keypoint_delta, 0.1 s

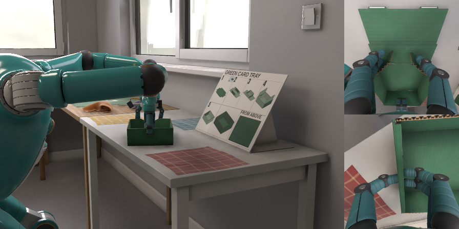R -86 326 1450, -1 100 0, -5 0 100, 4, tips 0 -12 128, 12 10 130, -12 10 130. L -99 320 1709, 0 98 -20, 100 0 0, 71, tips 0 41 150, 12 -43 152, -12 -51 152. Base. Camera 365, 0 17 99, 100 1 0

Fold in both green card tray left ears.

R500501500500499505500499496t500513491i500488493m500489493 L500500502483499495517499497t500489495i500507496m500512497 B500500500
